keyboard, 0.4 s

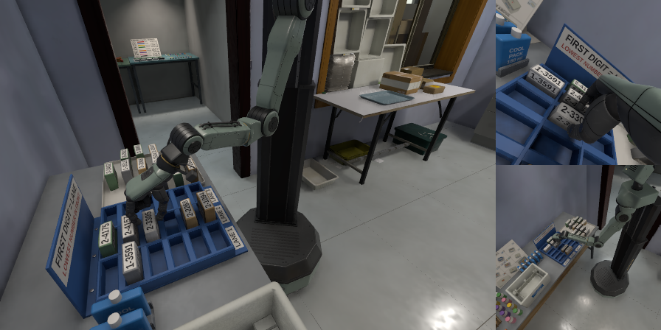R -294 500 502, -10 99 -5, -90 -11 -42, 24, tips 20 26 149, 20 85 150, 9 54 75, -13 52 67. Base. Camera 587, 0 54 84, 100 1 0

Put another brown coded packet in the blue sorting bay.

> a14 r42 w46 k1 x2 thumb 0 1 0 middle 0 -2 9 ring 0 -2 7
